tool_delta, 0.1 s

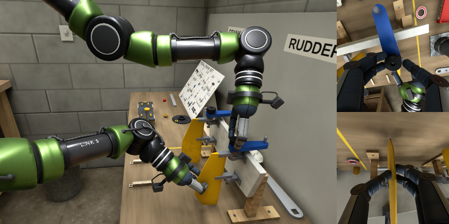R 109 433 437, 69 67 28, -37 -1 93, 1, tips 0 -9 146, 12 10 146, -12 8 147. L 190 290 451, 0 100 4, -21 4 -98, 30, tips 0 27 144, 12 -19 147, -12 -20 147. Base. Camera 539, 1 43 90, 100 -3 0

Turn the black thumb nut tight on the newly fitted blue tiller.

R499501500500500500499t500512495i500486494m500486494 L500499500500499477499t500497500i500499499m500500500 B500500500
